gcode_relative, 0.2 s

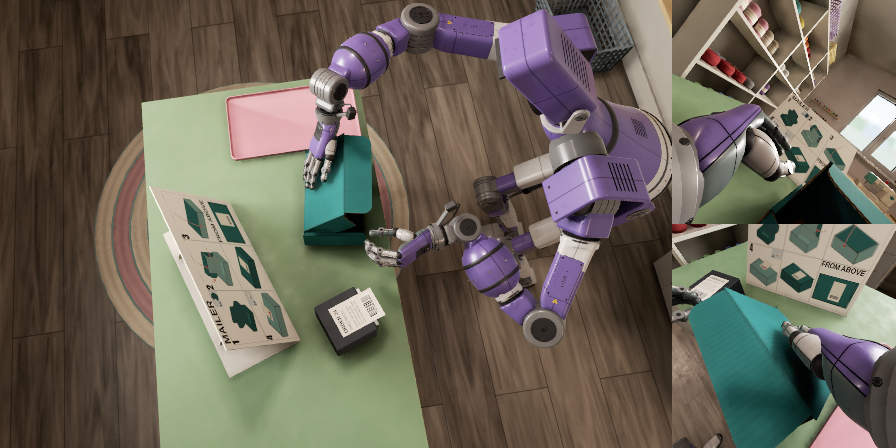R 606 -47 925, -50 23 -84, 82 44 -37, 29, tips 56 104 74, 27 144 97, 4 153 103, -17 145 97. L 571 173 950, 87 -47 -14, -49 -85 -19, 16, tips 15 -31 124, 21 -62 125, 4 -62 125, -12 -63 122. Base. Camera 706 689 2435, -4 -36 -93, -99 15 -2

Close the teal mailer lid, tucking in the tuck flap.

T1 G91 G1 X0.0 Y0.0 Z0.0 A0.0 B0.0 C0.0 S28.7
T1 M100 (middle) 0.4 1.1 -1.3
T2 G91 G1 X-1.8 Y-5.0 Z27.0 A6.0 B0.3 C-5.0 S16.2
